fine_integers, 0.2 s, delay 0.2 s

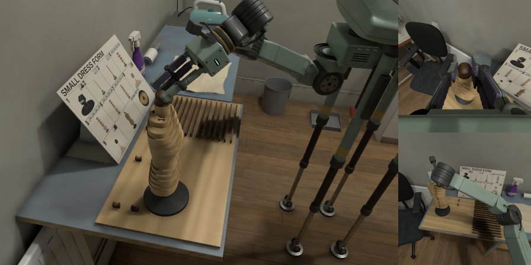R 748 500 390, 71 44 -55, 52 -86 -1, 29. Base. Camera 643 1059 756, 3 -76 -65, -100 -8 4
74755,50005,39022,-24649,-6827,-13221,2877,0,0,0

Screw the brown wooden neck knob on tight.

74763,50408,38726,-27737,108,-14891,2525,2,0,-2
